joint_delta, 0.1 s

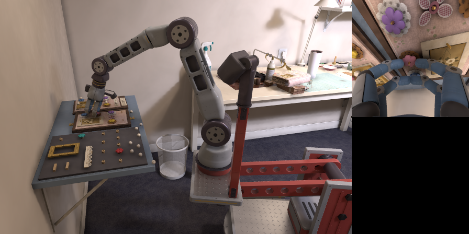R joints 7 16 103 2 41 -104, 903 -64 846, 34 -2 -94, -10 99 -5, 20, tips 18 -19 131, 18 17 131, -18 6 127, -18 -7 127. Torso joints 153. Base. Camera 387 1019 1382, 9 -89 -44, -99 -11 0

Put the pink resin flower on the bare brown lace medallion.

R500503504500493500485t500508495i500490496m500498499r500501500 B500500500
